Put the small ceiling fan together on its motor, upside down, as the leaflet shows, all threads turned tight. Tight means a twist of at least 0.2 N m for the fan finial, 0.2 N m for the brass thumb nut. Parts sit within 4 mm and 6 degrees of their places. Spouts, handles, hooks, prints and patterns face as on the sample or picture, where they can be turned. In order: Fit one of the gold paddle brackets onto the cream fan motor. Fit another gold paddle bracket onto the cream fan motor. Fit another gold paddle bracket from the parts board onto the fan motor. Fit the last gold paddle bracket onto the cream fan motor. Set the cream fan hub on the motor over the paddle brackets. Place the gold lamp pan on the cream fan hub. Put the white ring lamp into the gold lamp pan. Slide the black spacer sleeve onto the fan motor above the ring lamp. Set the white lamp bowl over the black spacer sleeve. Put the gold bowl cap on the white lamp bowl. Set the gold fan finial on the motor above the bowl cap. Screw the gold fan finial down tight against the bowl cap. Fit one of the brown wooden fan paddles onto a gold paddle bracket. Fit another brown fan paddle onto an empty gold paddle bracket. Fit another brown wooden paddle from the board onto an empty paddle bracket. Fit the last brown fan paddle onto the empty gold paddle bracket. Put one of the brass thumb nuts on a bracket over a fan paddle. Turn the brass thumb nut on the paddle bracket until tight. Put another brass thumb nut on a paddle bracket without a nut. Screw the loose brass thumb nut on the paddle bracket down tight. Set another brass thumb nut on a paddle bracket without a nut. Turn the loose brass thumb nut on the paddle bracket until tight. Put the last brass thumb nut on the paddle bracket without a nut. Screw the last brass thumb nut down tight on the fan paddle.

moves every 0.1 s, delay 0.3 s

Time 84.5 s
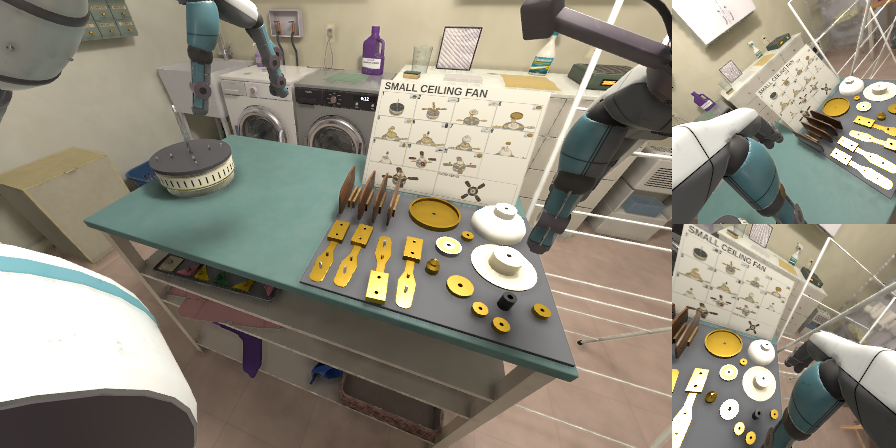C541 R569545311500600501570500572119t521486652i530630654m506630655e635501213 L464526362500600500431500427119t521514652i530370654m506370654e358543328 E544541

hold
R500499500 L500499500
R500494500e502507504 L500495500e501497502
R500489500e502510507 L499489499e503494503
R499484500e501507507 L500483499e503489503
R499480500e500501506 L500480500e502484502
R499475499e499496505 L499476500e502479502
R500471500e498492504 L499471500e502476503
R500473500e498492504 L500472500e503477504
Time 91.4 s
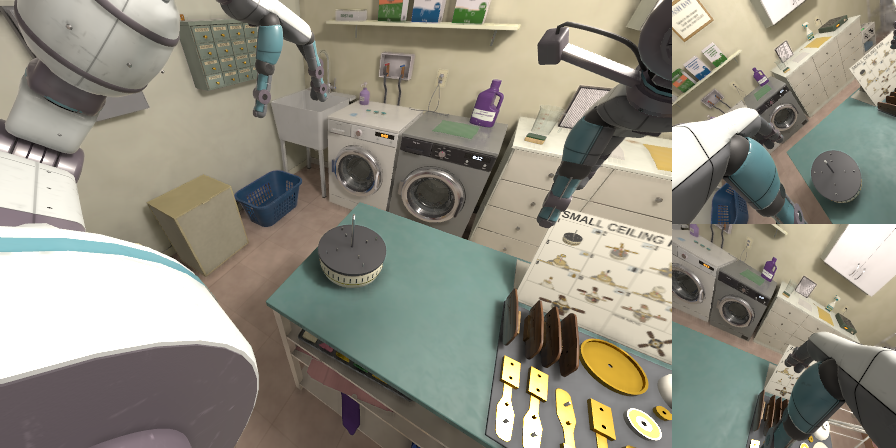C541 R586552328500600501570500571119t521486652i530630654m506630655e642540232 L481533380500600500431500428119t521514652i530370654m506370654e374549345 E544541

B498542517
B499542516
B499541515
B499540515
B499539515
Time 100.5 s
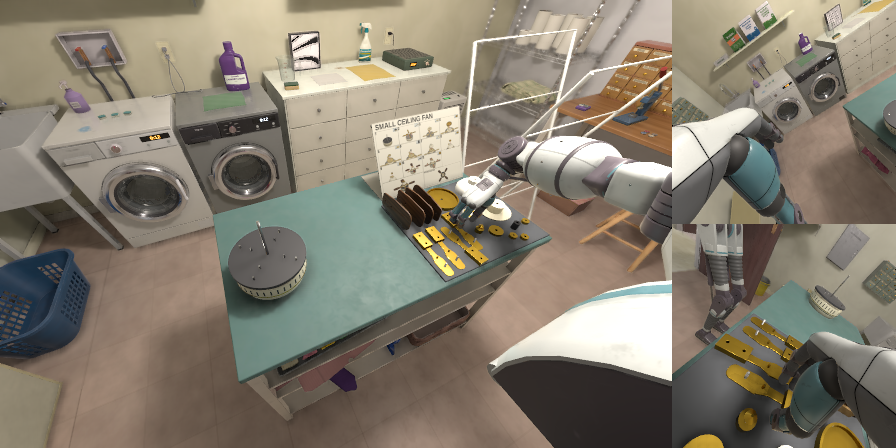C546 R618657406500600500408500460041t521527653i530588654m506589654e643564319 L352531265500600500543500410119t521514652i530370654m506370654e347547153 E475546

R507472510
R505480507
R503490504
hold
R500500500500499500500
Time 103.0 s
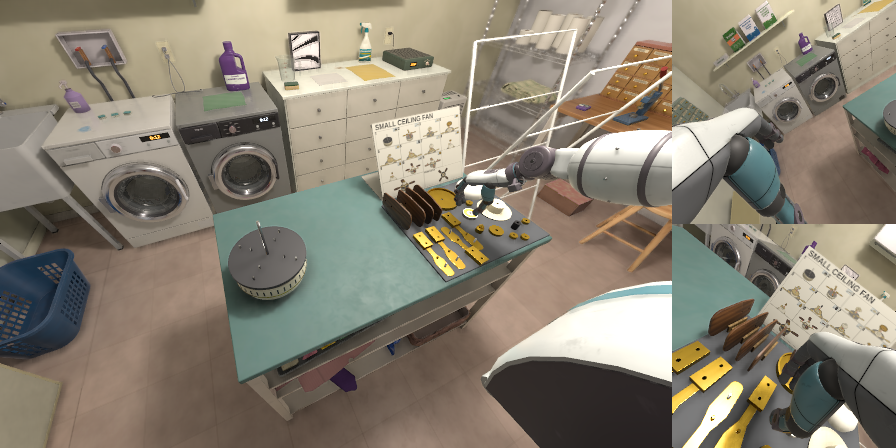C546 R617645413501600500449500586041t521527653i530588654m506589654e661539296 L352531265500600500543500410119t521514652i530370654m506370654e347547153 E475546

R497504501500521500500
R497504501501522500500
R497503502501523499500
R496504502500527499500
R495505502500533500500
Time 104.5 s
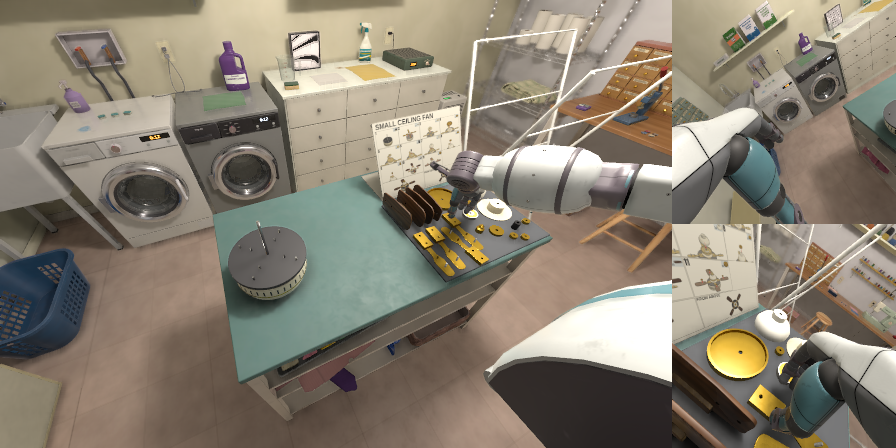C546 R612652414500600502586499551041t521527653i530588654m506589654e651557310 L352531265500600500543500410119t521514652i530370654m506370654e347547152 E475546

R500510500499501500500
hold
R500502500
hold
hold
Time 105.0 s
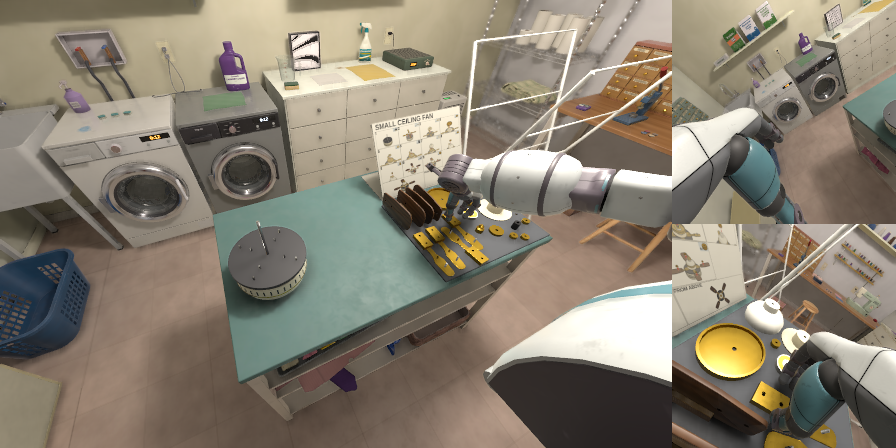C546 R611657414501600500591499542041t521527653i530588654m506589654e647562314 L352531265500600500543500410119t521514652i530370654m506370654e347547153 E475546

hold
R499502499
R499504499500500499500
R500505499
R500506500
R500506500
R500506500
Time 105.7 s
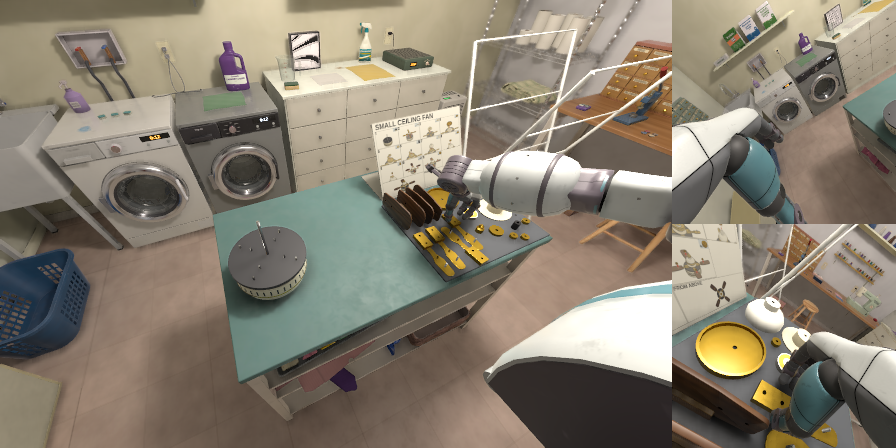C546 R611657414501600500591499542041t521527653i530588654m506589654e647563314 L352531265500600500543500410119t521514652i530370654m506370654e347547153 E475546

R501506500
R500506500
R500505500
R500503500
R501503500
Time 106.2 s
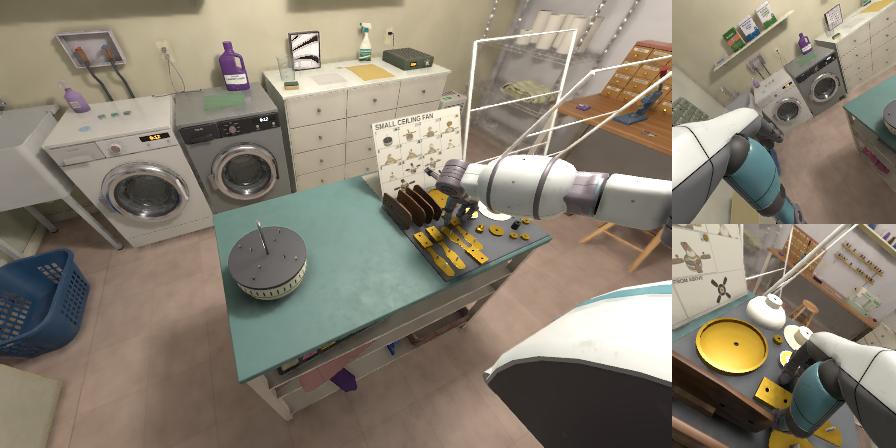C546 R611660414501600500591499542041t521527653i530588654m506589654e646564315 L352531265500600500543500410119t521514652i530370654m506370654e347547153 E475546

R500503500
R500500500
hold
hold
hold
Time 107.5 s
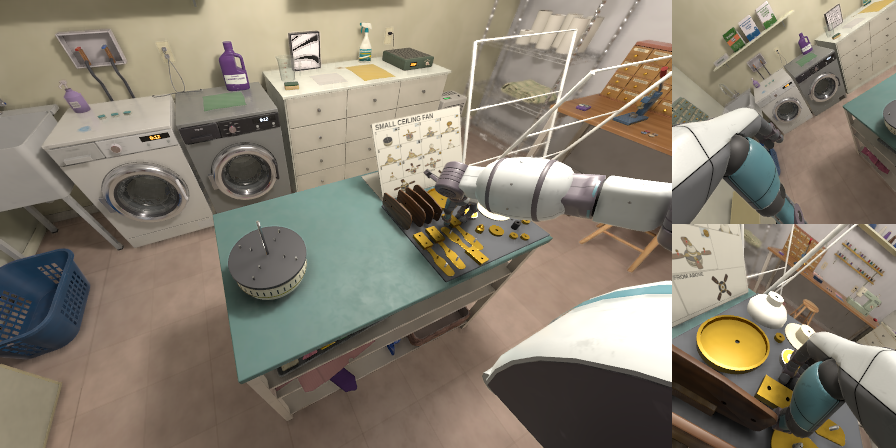C546 R611662414501600500591499542038t521529653i530587654m506588654e646565315 L352531265500600500543500410119t521514652i530370654m506370654e347547153 E475546

Rt501510498i500495499m500498499
R500501500t501513497i499492498m501497499
R500500500
R500498500t501512497i500492498m500495499
R500494500
R500487500
R500483500
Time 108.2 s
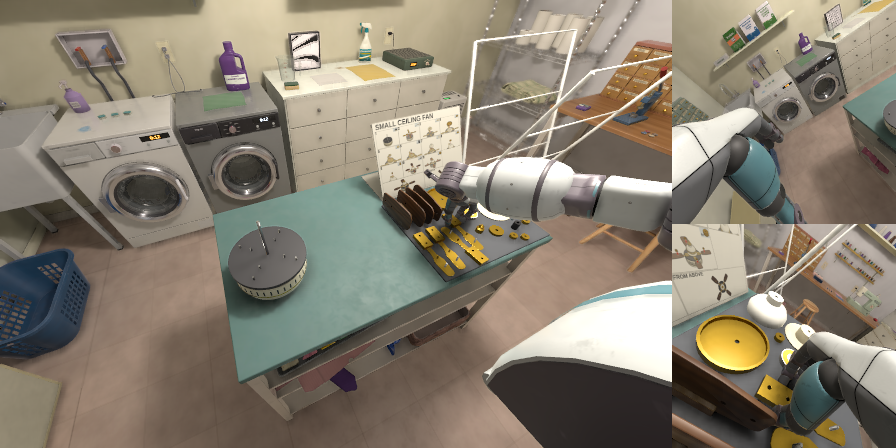C546 R611662414501600500591499542032t522532653i530584655m506585654e646565315 L352531265500600500543500410119t521514652i530370654m506370654e347547153 E475546

R500483500
R499488500
R500493500
hold
hold
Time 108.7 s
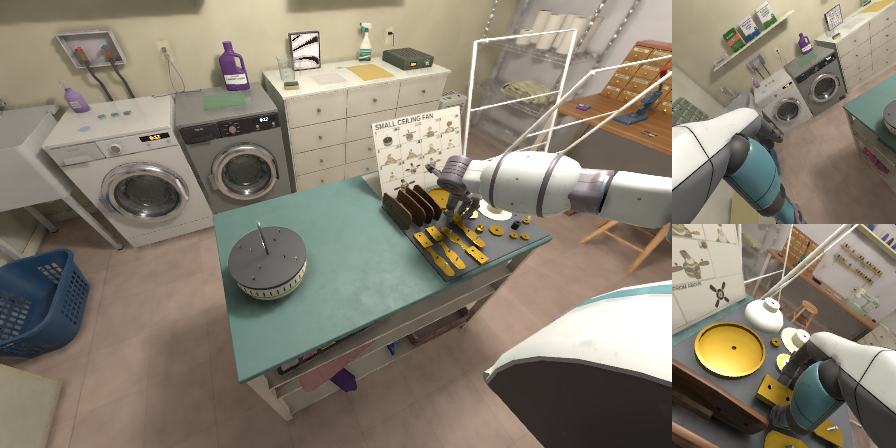C546 R611656414501600500591499542031t522532653i530584655m506584655e647562314 L352531265500600500543500410119t521514652i530370654m506370654e347547153 E475546

hold
R500500500
R500497500t501516497i500490498m500494498
R500491500t501516496i500489497
R497480499500496500500t501517496
R492469498500490500500i499489497
R480463496500481500500
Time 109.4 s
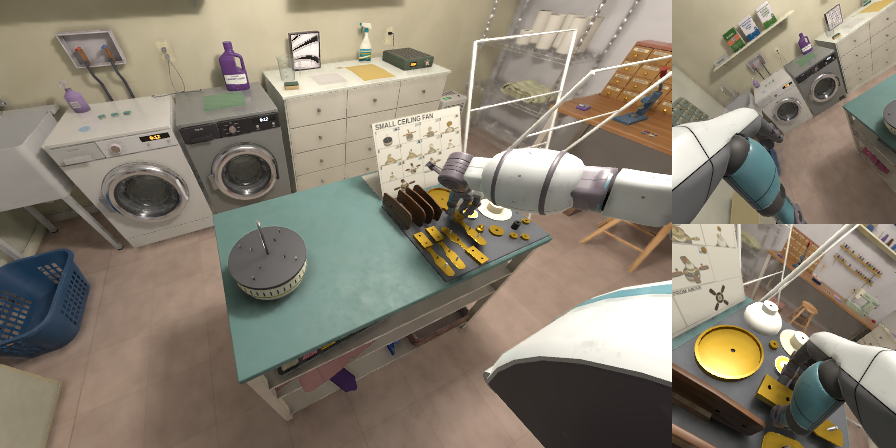C546 R611654414501600500591499542031t522532653i530584655m506584655e648562314 L352531265500600500543500410119t521514652i530370654m506370654e347547153 E475546

R466464493499473500500
R451469489499469500500
R441474487499468500500
R434479487500469500500
R432484487500470500500
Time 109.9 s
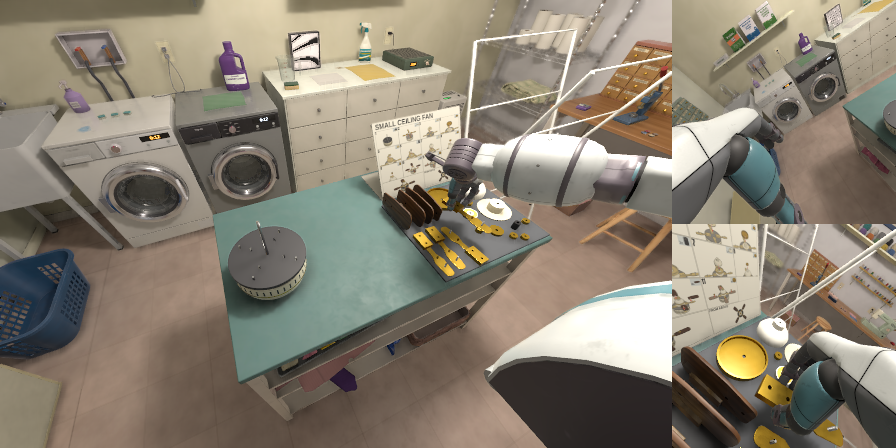C546 R603640412502600500578498562031t521533653i529584654m505584655e652555310 L352531265500600500543500410119t521514652i530370654m506370654e347547153 E475546

R431488486499472500500e492506511
R430489485499473501500
R430490486500474501500
R429492485500475501500
R430494485500475500500
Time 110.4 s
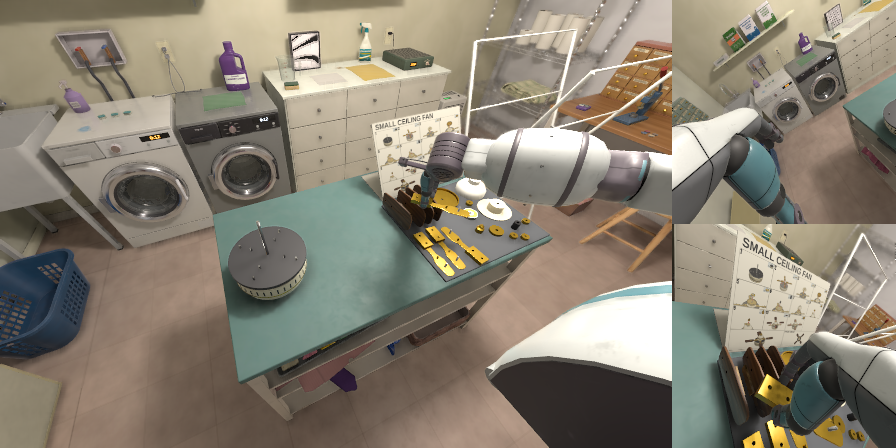C546 R571630406503600501536498593031t521533653i529584654m505584655e651555311 L352531265500600500543500410119t521514652i530370654m506370654e347547153 E475546

R430495486499475500500
R430496486499475500500e473519524
R430496486500476501500e469517525
R430497485500475501500e467517525
R430498485500475500500e464518526
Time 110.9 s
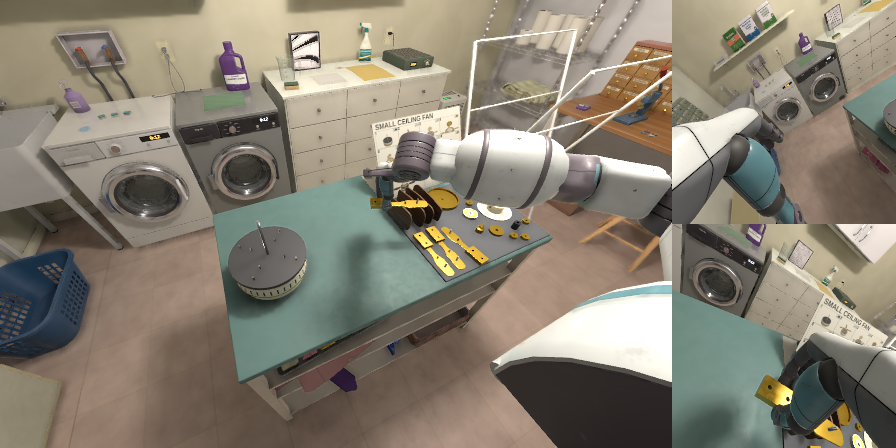C546 R536627398504600501492499600031t521533653i529584654m505584655e641564321 L352531265500600500543500410119t521514652i530370654m506370654e347547153 E475546

R430500485500474500500e461517526
R430500485500473500500
R431501486500472501500
R431504485500470501500
R434507486500468500500e454509521
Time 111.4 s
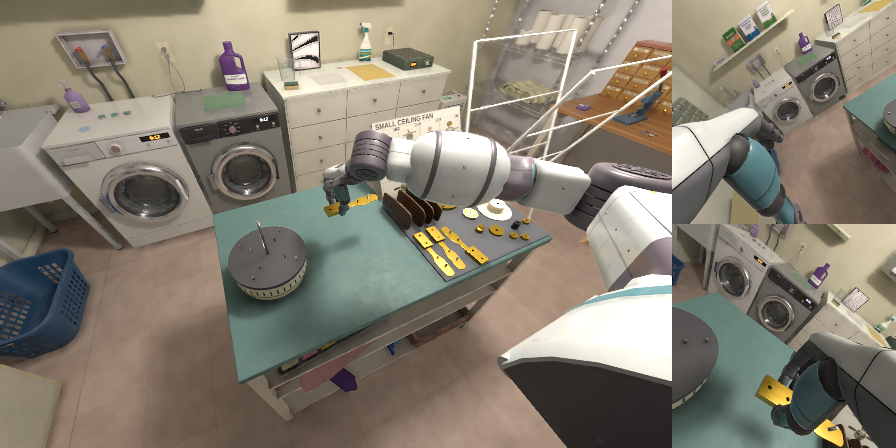C546 R500625391503600503450499587031t521533653i529584654m505584655e623573335 L353531265500600500543500410119t521514652i530370654m506370654e347547153 E475546

R439509487500466500500e456505519
R452510491500468501500e464503515
R469513494500474501500
R485514498500483501500
R494515499499492501500
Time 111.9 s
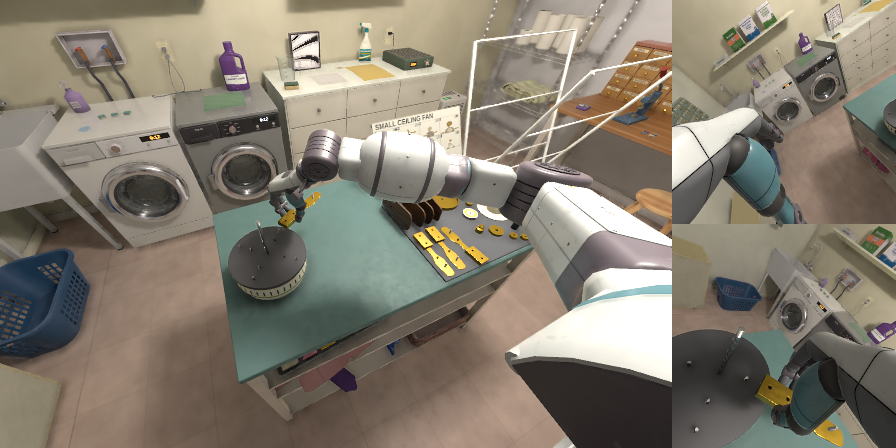C546 R466628384503600504412500548031t521533653i529584654m505584655e599578346 L352531265500600500543500410119t521514652i530370654m506370654e347547153 E475546

R499517499499497500500
R501515499
R500510500
hold
hold
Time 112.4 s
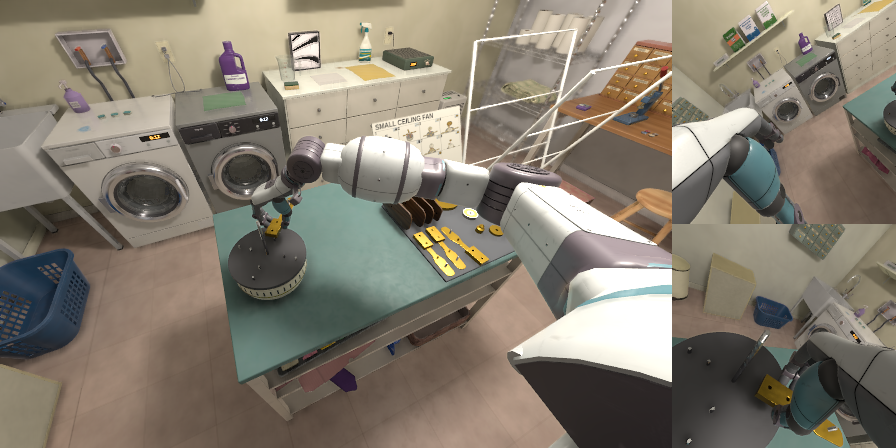C546 R457635382501600504403500522031t521533653i529584654m505584655e591581348 L352531265500600500543500410119t521514652i530370654m506370654e347547152 E475546

hold
hold
R500502499501501500500t500516496m501494497
R500504499
R500505499
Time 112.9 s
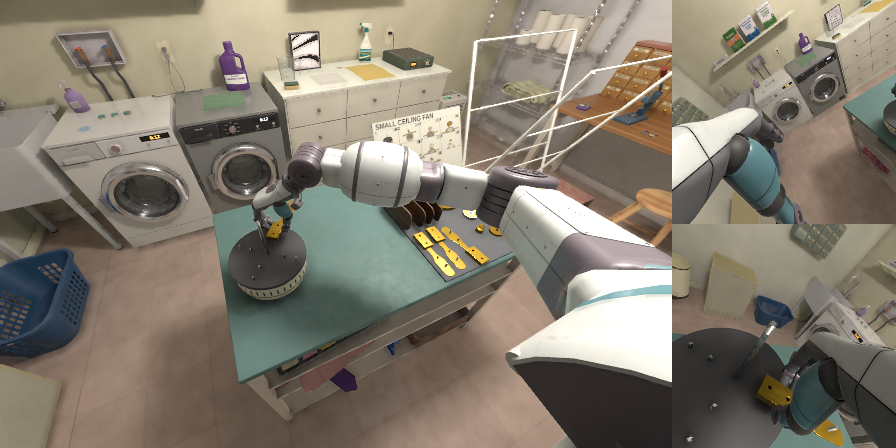C546 R457638382501600504403500522031t521533653i529584654m505584655e592582348 L353531265500600500543500410119t521514652i530370654m506370654e347547152 E475546

R500504500
R500505500
R500506500
R500505500
R500504500
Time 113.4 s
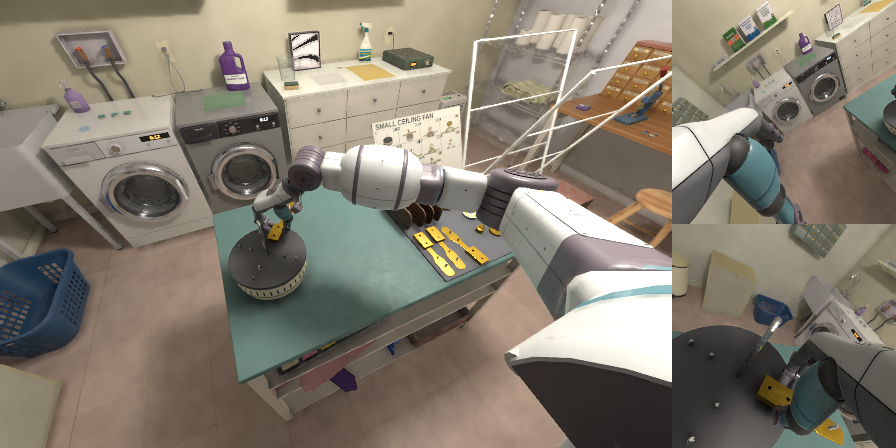C546 R457640382501600505403500523031t521533653i529583654m506584654e592583347 L353531265500600500543500410119t521514652i530370654m506370654e347547153 E475546

hold
R500501500
hold
hold
Rt501508498i500495499m500497499
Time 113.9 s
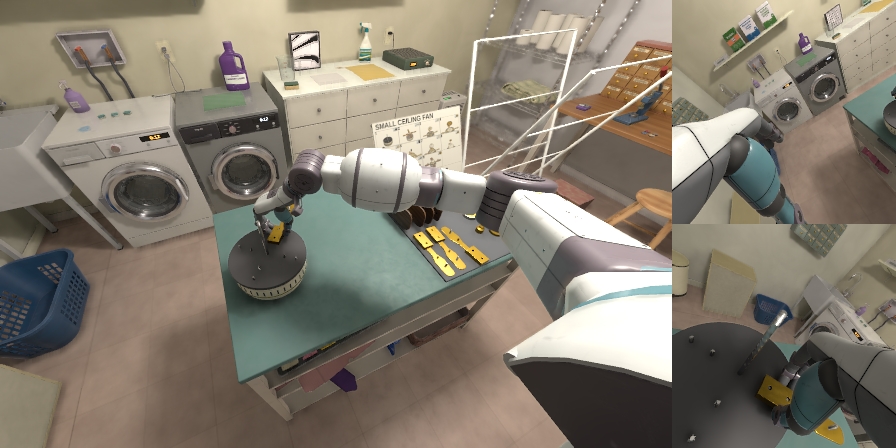C546 R457642382501600505403500523031t521533653i529583654m506584654e592584347 L353531265500600500543500410119t521514652i530370654m506370654e347547153 E475546

Rt501500500i500500501m500499500
Rt500499500i500501500m500501500
Ri500501500
Rt499500500i500501500m500502500
Ri500502500m500502500
Rt500495500i500506500m500505500
Rt500494500i500507500
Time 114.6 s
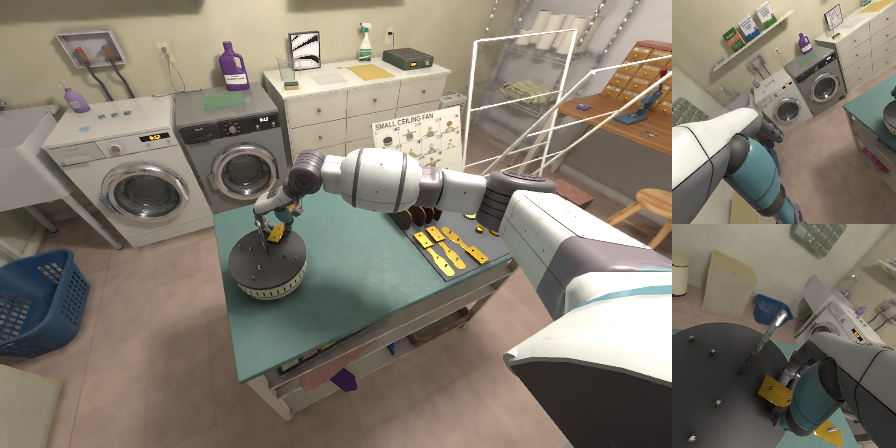C546 R457642382501600505403500523035t521530653i529585655m506586654e592584347 L353531265500600500543500410119t521514652i530370654m506370654e347547153 E475546

Ri500507500
Rt501496499i500505500
R500499500t501500500
R500495500i501502500
R500489500t500502500i501500500
R499483500i500497500
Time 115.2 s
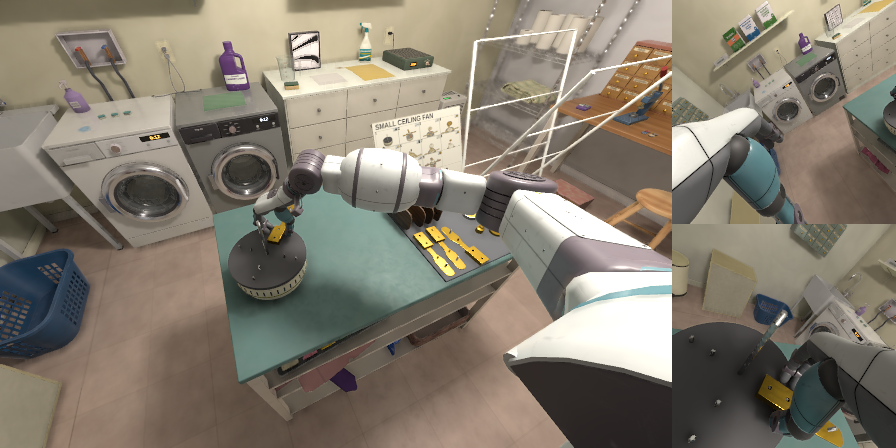C546 R457642382501600505403500523047t521524653i529592654m506590654e592584347 L353531265500600500543500410119t521514652i530370654m506370654e347547153 E475546

R499482500
R500486500e500491503
R501492500
hold
hold
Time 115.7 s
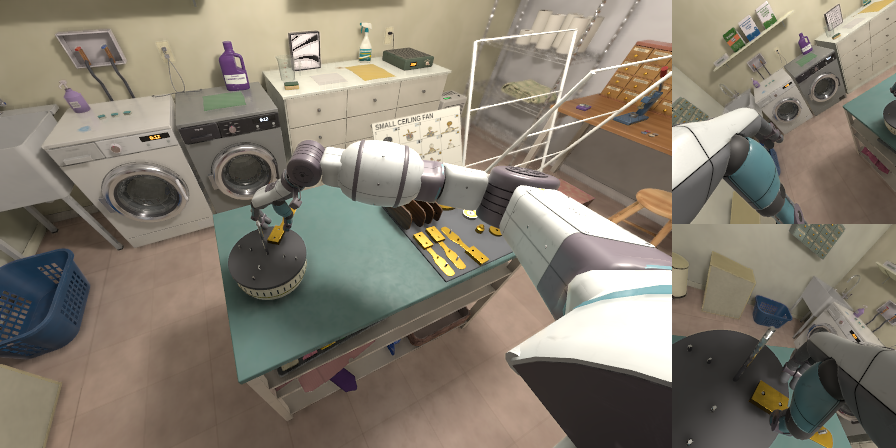C546 R457636382501600505403500523044t521526653i530591654m506590654e592582348 L353531265500600500543500410119t521514652i530370654m506370654e347547153 E475546

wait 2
R501498500500502500500t500501500i500499500m500499500
R504496500500505500500t500502500m499500500
R511495500499512500500t500507499i500496500m500498500
R522497499499519500500t500499500i500501500m500501500
R540499499500527500500t500505500i500497500m500498500
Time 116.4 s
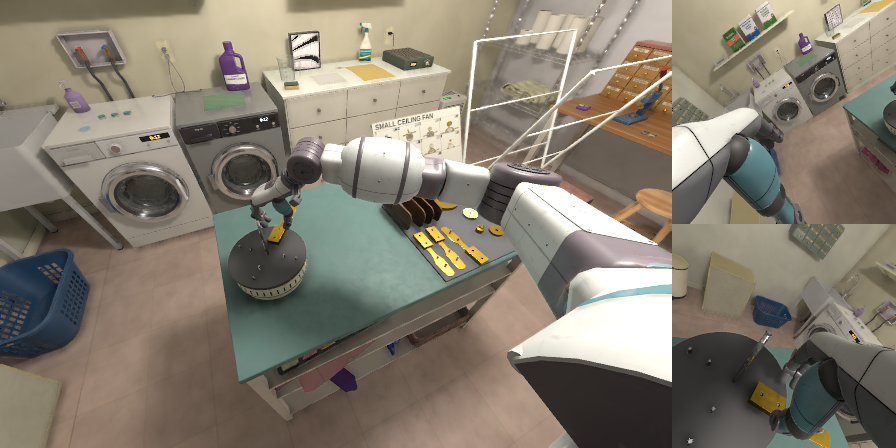C546 R457634382501600505403500524044t521526653i530590654m506590654e592581348 L352531265500600500543500410119t521514652i530370654m506370654e347547153 E475546

R557501498500532501500t500497500i500501500m500499500
R569502498500533501500t500498500
R573504497500531500500i500501500e554489472
R573505498500529499500e552484472
R573506499499527500500e549481470
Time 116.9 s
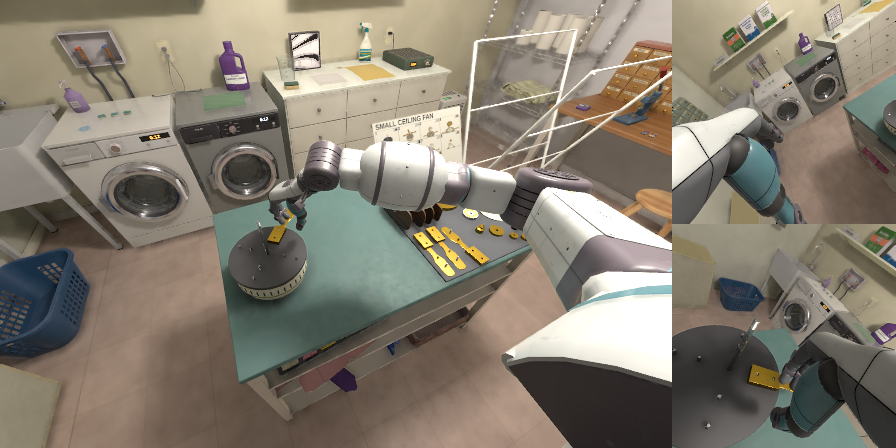C546 R473633382502600504418500557038t522530653i530588654m506589654e606581342 L352531265500600500543500410119t521514652i530370654m506370654e347547152 E475546

R573507498499526500500e547480468
R574507498500525499500e544476468
R574508497500525499500e541473468
R573508498499524499500e538470468
R573508498499524500500
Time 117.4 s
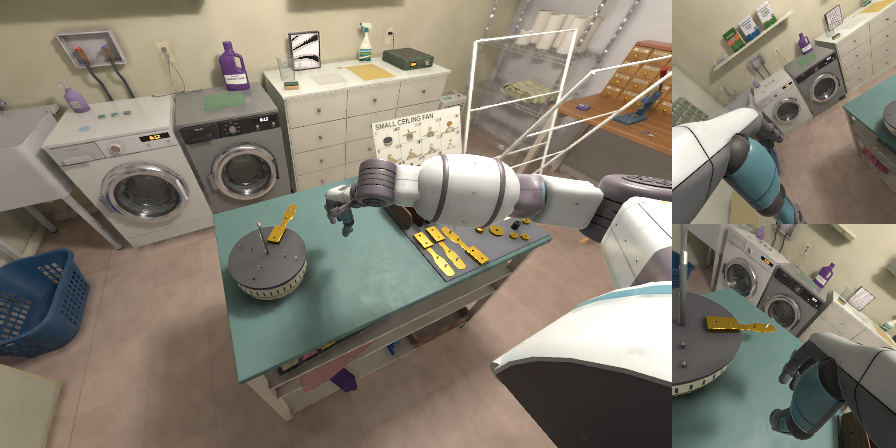C546 R509635380502600502456499590041t521527653i530589654m506588654e632573327 L352531265500600500543500410119t521514652i530370654m506370654e347547152 E475546

R573508498500524500500
R573509497500524499500
R573509498500524499500
R573509498499525499500
R573510498499526500500
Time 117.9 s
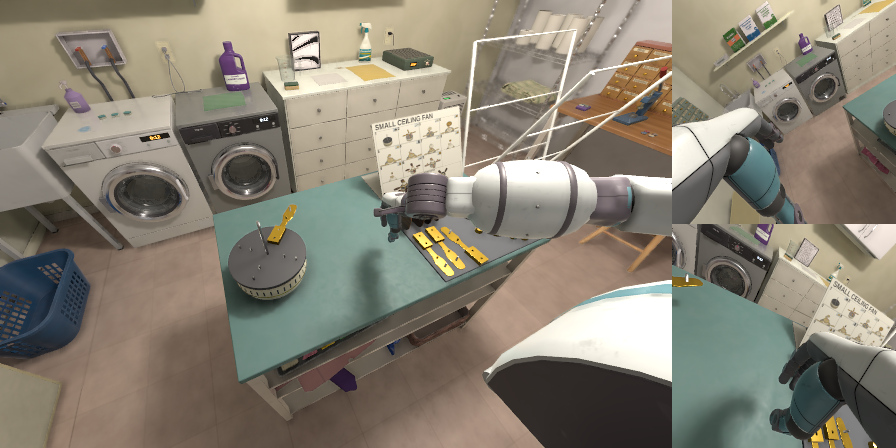C546 R546639379501600501498499600041t521527653i530589654m506588654e651557310 L352531265500600500543500410119t521514652i530370654m506370654e347547153 E475546

R572511498500527500500
R572512498500529499500
R571513498500531499500
R567515499500533500500
R555516498500532500500
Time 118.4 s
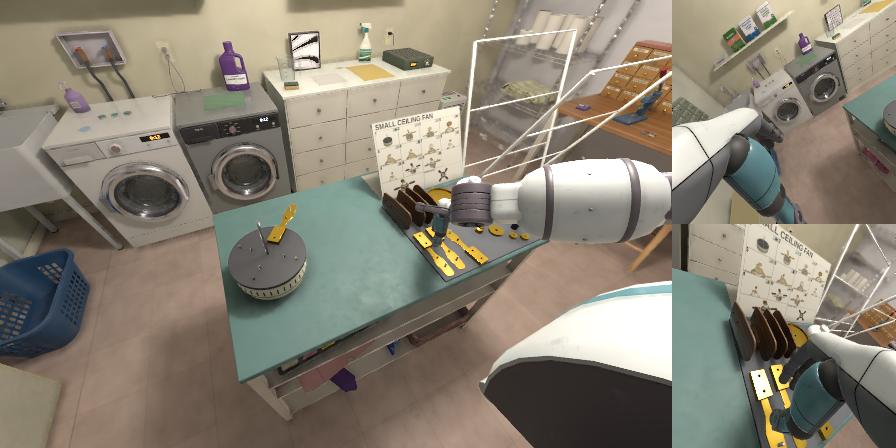C546 R583644378501600500541499591041t521527653i530589654m506588654e660540297 L352531265500600500543500410119t521514652i530370654m506370654e347547153 E475546

R539516499500528499500
R522515500500519499500
R510515500500511499500
R502514500499505499500
R499513500
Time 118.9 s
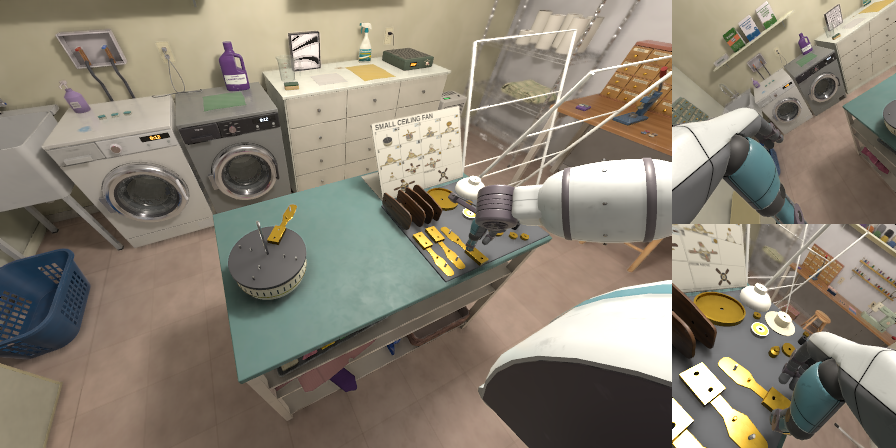C546 R614650377500600501582499557041t521527653i530589654m506588654e662535294 L352531265500600500543500410119t521514652i530370654m506370654e347547153 E475546

R499509500
hold
hold
hold
R499501500
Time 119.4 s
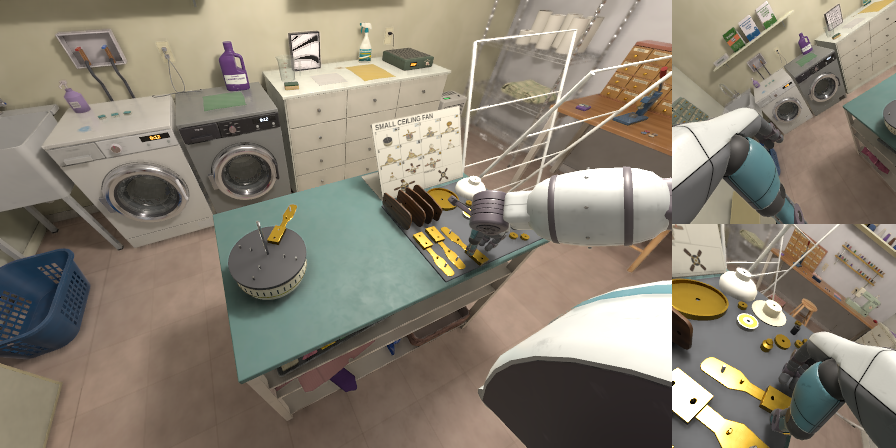C546 R616657377501600500588499548041t521527653i530589654m506588654e660540297 L352531265500600500543500410119t521514652i530370654m506370654e347547153 E475546

R499503500501500500500
R500505500
R500505500
R500505500
R500506500
R500506500
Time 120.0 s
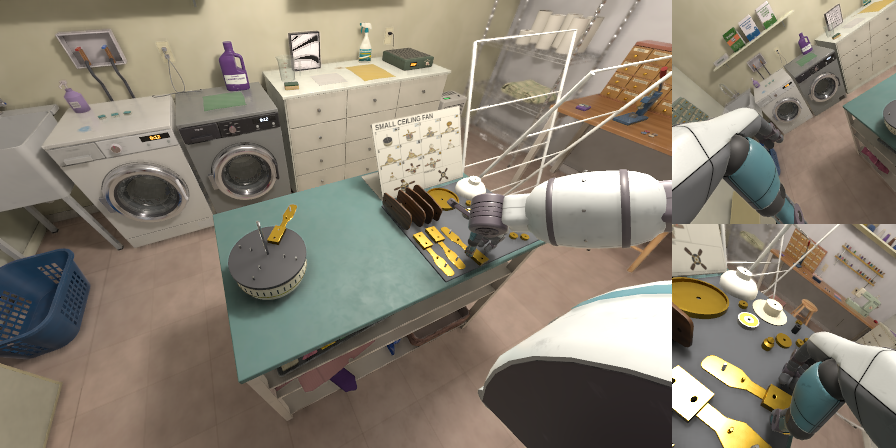C546 R616658377501600501588499548041t521527653i530589654m506588654e660541297 L352531265500600500543500410119t521514652i530370654m506370654e347547153 E475546

R500506500
R500505500
R500504500
R500503500
R500503500
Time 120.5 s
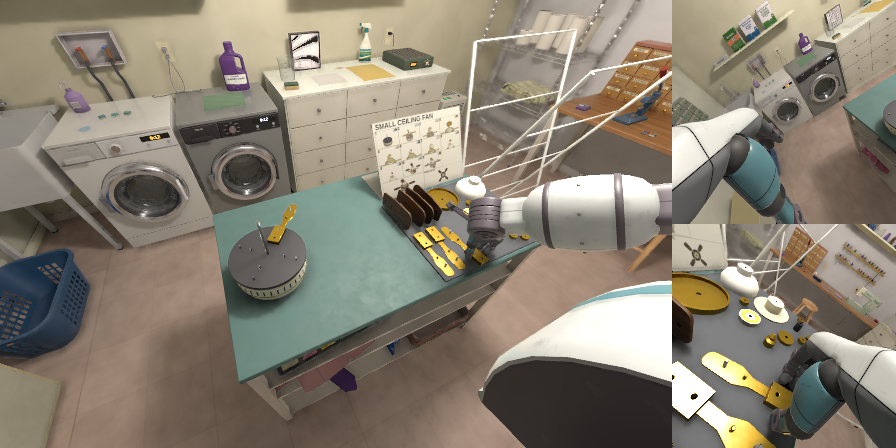C546 R616661377501600501588499548041t521527653i530589654m506588654e660543298 L352531265500600500543500410119t521514652i530370654m506370654e347547153 E475546

hold
R500500500
hold
hold
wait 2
Rt500501501
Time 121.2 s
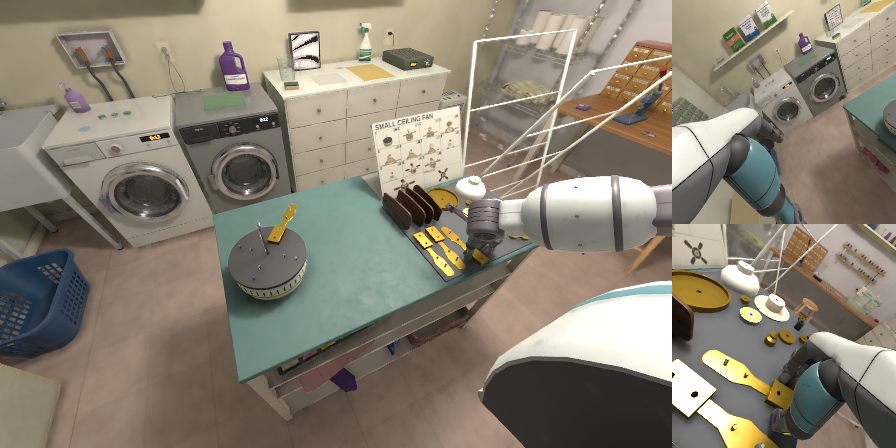C546 R616662377501600501588499548041t521527653i530589654m506588654e660543298 L352531265500600500543500410119t521514652i530370654m506370654e347547153 E475546

Ri500499500m500499500
Rt500504500i500496500m500496500
Rt500506500
Ri500496500m500496500
Rt500505500i500496500m500496500
Rt500501499i500501500m500501500
Rt500505499i500498500m500499500
Rt501510498i500495499m500498499
Rt501513497i500493498m500496499
R501498500i500493498
R501494500m500495499
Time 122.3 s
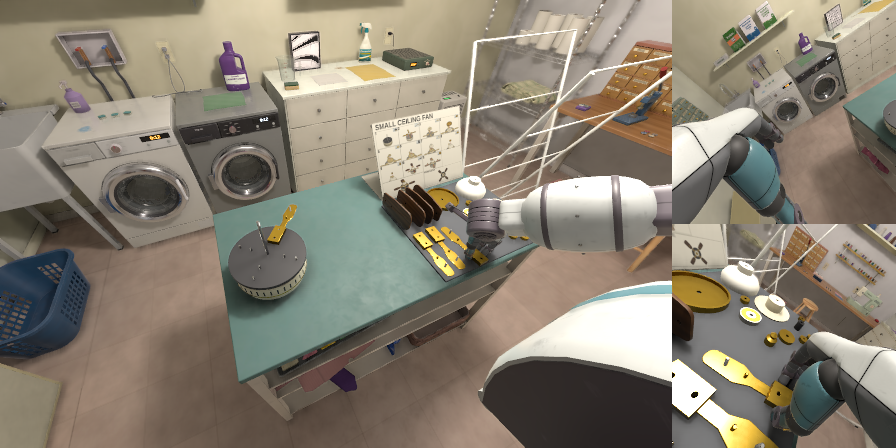C546 R616662377501600501588499548033t521532653i530585655m506585654e660543298 L352531265500600500543500410119t521514652i530370654m506370654e347547153 E475546

R500487501i500492499
R499483500
R499484500
R500488499
hold
hold
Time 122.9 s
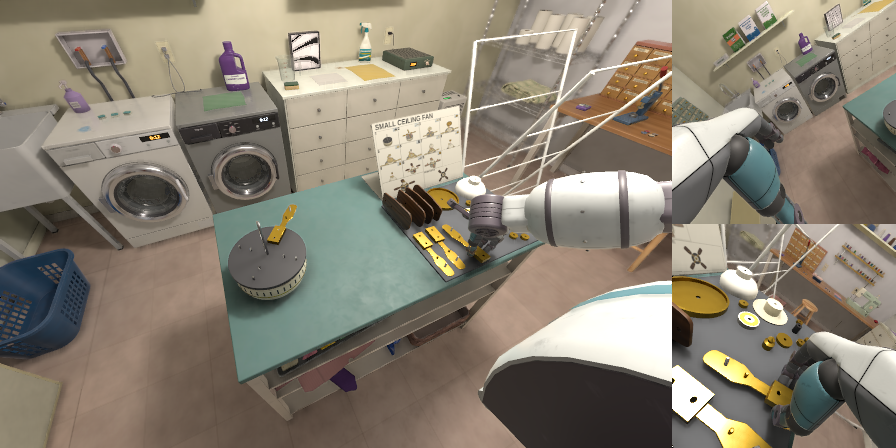C546 R616658377501600501588499548031t522533653i530584655m506584654e660541297 L352531265500600500543500410119t521514652i530370654m506370654e347547153 E475546

R500500501
hold
hold
R499495500t501515497i500490497m500495498
R499489500t501516497
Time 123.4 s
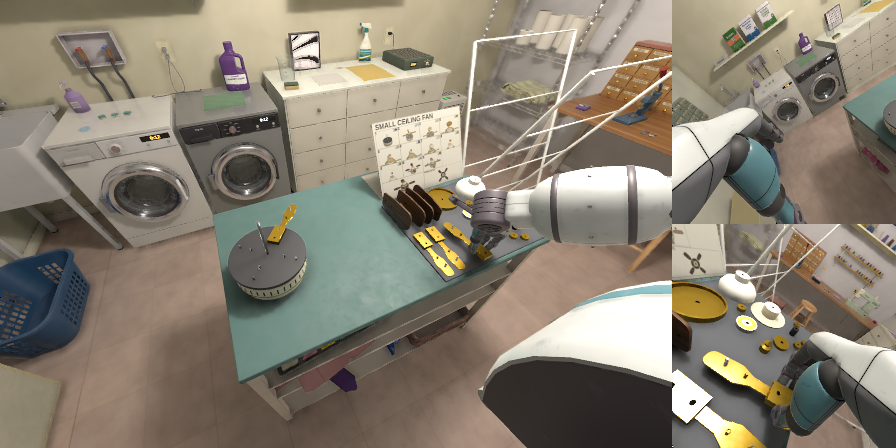C546 R616655377501600501588499548031t522532653i530584655m506584654e661539296 L352531265500600500543500410119t521514652i530370654m506370654e347547153 E475546

R497478503500499500500t501517496i500489497m501494498
R493467506500498500500
R483458511500496500500
R470456515500494500500
R455461517500492500500
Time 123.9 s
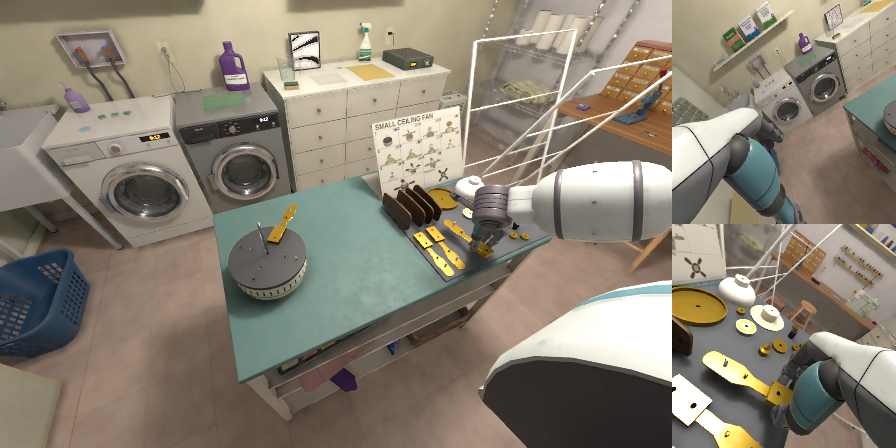C546 R616652377501600501588499548031t522532653i530584654m506584654e661537295 L352531265500600500543500410119t521514652i530370654m506370654e347547153 E475546

R445467517500492500500
R437474516500492500500
R433479514500492500500
R431485511500492500500
R431487509501492500500e469542537
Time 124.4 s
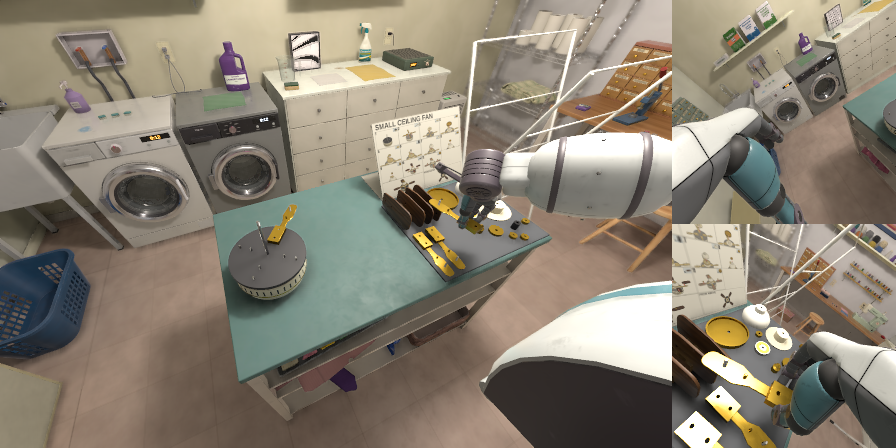C546 R599631384501600501582498558031t521532653i530583655m506584654e660540299 L352531265500600500543500410119t521514652i530370654m506370654e347547153 E475546

R430490507501492501500
R429491505500492501500
R429494503500493500500
R429495502501493500500e449534537
R429497500501493500500e447529535
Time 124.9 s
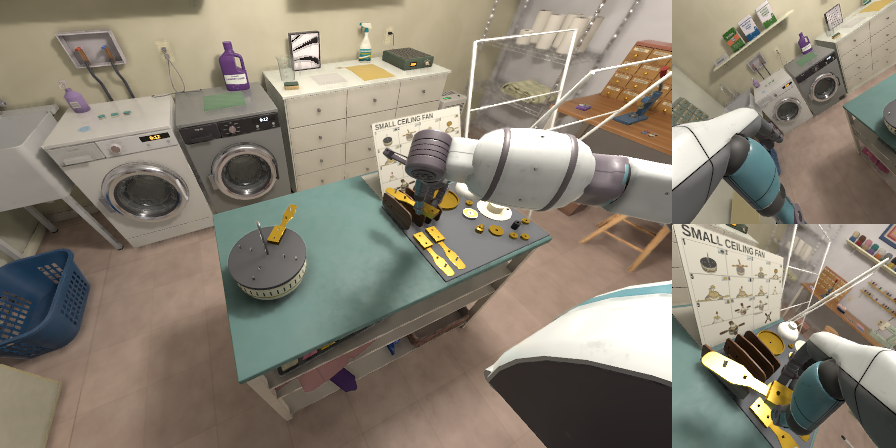C546 R565623390501600502573498568031t521532653i530583655m506584654e645562316 L352531265500600500543500410119t521514652i530370654m506370654e347547153 E475546

R429498499500493500500e445525532
R428499497500493501500e443522530
R428499497500493501500e443512529
R429501495500492500500e444503529
R429499495501492500500e444496527
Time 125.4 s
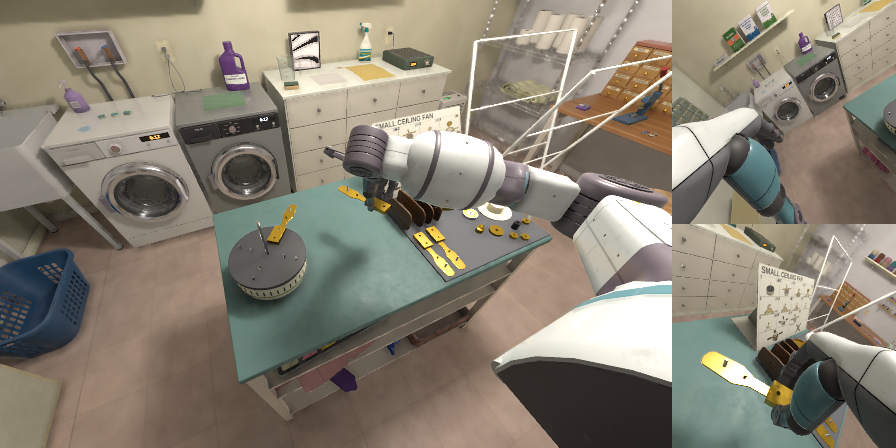C546 R529621391501600502564498577031t521532653i530583655m506584654e619579335 L352531265500600500543500410119t521514652i530370654m506370654e347547152 E475546

R430502492501492501500e444497523
R430502490501493501500e445487523
R430504489500492501500e445471524
R430503488500492501500e444457524
R432505486500492501500e444466518
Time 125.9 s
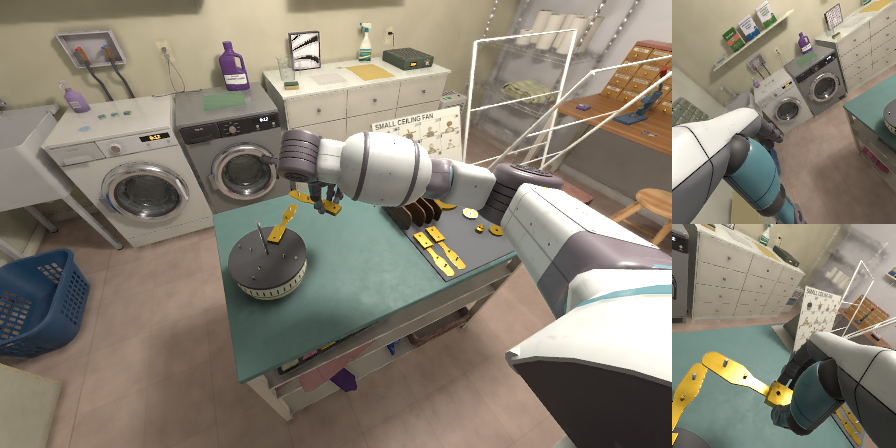C546 R492621389500600503554498584031t521532653i530583655m506584654e590581349 L352531265500600500543500410119t521514652i530370654m506370654e347547152 E475546

R433508482500491501500e443486509
R435511478500490501500e445503502
R437511475501489502500e449507498
R448514473501489502500e459509496
R463517473500489501500e472510495
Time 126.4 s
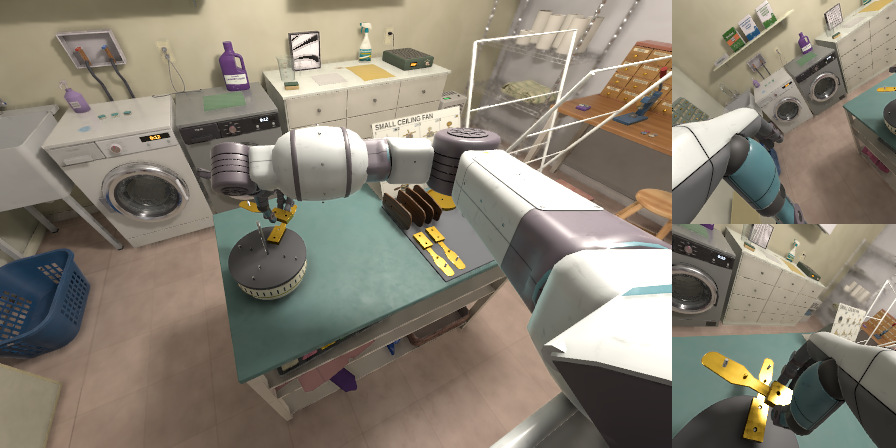C546 R457624382500600502541498591031t521532653i530583655m506584654e560568359 L352531265500600500543500410119t521514652i530370654m506370654e347547153 E475546

R480518478500492501500e486511496
R492520485500495501500e496512497
R499518493e501510497
R501515498t502517496e502508498
R501509500
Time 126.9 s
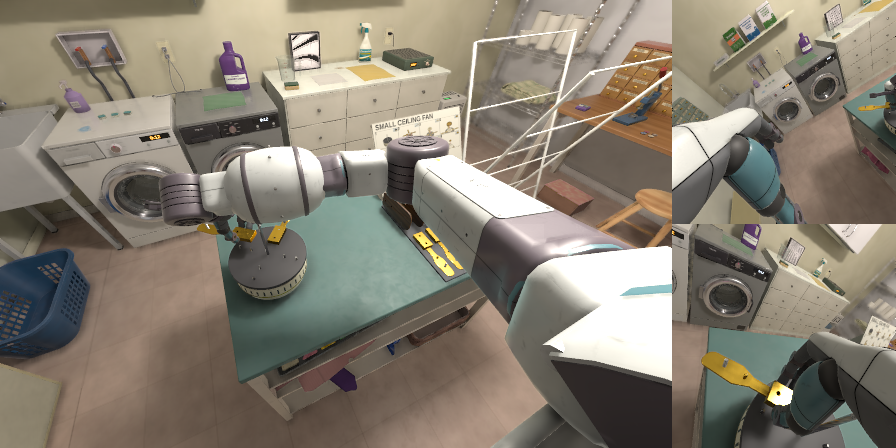C546 R434632370498600503524497597031t521532653i530583655m506584654e541572357 L352531265500600500543500410119t521514652i530370654m506370654e347547153 E475546

hold
hold
hold
hold
R500500500
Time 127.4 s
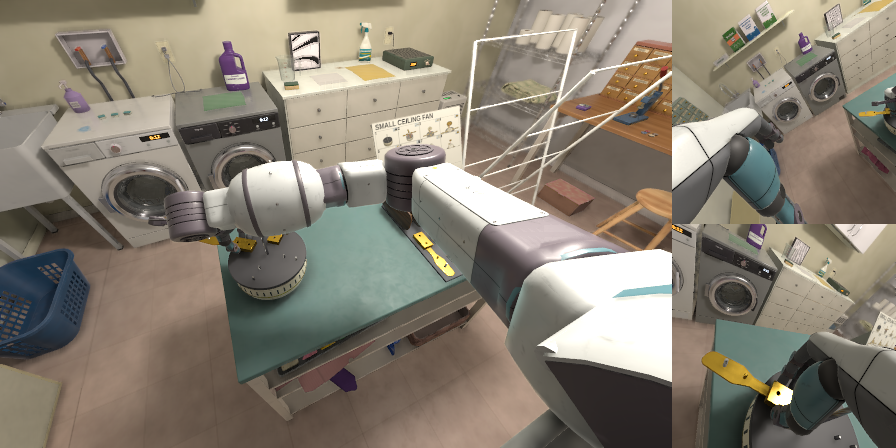C546 R433638368498600503523498597031t522532653i530583655m506584654e541575356 L352531265500600500543500410119t521514652i530370654m506370654e347547152 E475546

R500501500498501501500
R500503500497501501500
R501504500
R500505500499500500500
R500506500
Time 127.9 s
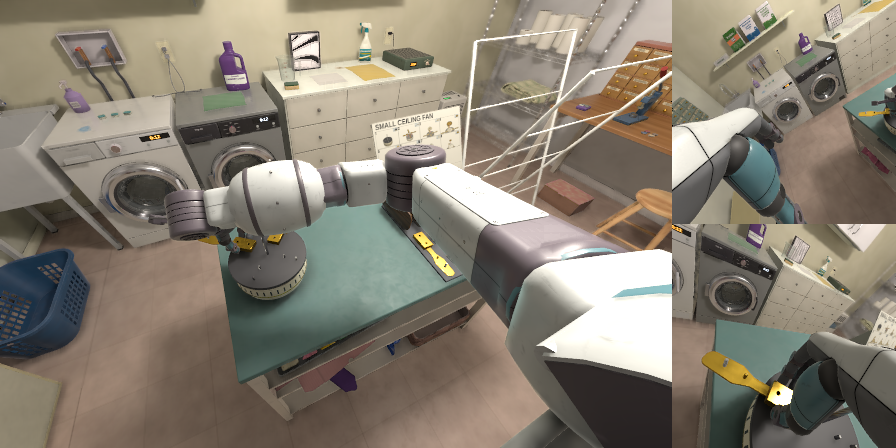C546 R433638368497600501524499597031t522532653i530583655m506584654e541575356 L352531265500600500543500410119t521514652i530370654m506370654e347547153 E475546

R500506500
R500505500
R500504500
R500503500
hold
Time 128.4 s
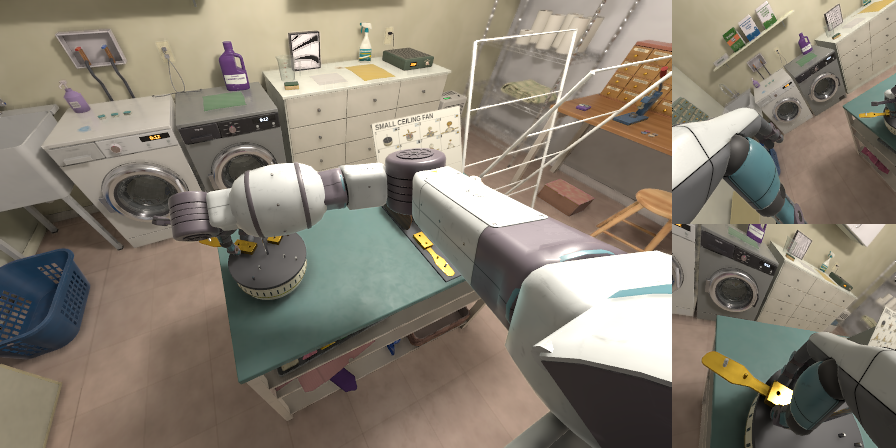C546 R433641368497600500524501597031t522532653i530583655m506584654e541577356 L352531265500600500543500410119t521514652i530370654m506370654e347547153 E475546

hold
Rt502516496
Rt501508499i500495499m500497499
Rt500499500i500501500m500500501
Rm500501500
Ri500501500
